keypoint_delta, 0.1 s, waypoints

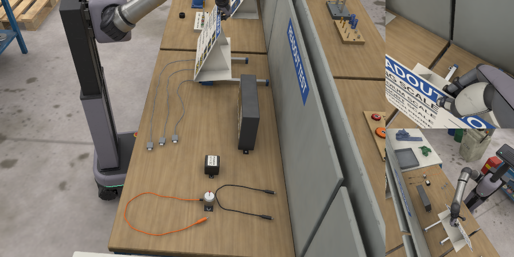R 136 815 1626, -43 72 54, 87 49 4, 0, tips 13 33 104, 18 43 106, 4 43 105, -10 42 101. Base. Camera 1135, 0 71 71, 100 0 0

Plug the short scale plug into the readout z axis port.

R503512522505499505505499504t505532482i498480490m500492496r500496498 B500500500
